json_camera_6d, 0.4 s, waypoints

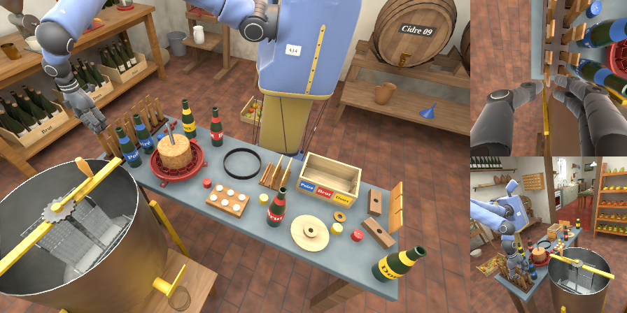R -580 -122 947, 2 67 74, 91 30 -30, 19, tips 0 -22 177, 15 20 178, -15 20 178. Base. Camera 824, 1 -66 -75
{"arm": {"position": [-0.580, -0.122, 0.947], "rotation": [0.422, -0.677, 0.603, 0.906, 0.298, -0.301], "gripper": 0.019, "thumb": [0.000, -0.022, 0.177], "index": [0.015, 0.020, 0.178], "middle": [-0.015, 0.020, 0.178]}, "base": [0.000, 0.000, 0.000]}

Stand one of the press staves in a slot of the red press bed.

{"arm": {"position": [-0.580, -0.093, 0.979], "rotation": [0.422, -0.675, 0.605, 0.906, 0.299, -0.300], "gripper": 0.019, "thumb": [0.000, -0.021, 0.177], "index": [0.015, 0.020, 0.178], "middle": [-0.015, 0.020, 0.178]}, "base": [0.000, 0.000, 0.000]}
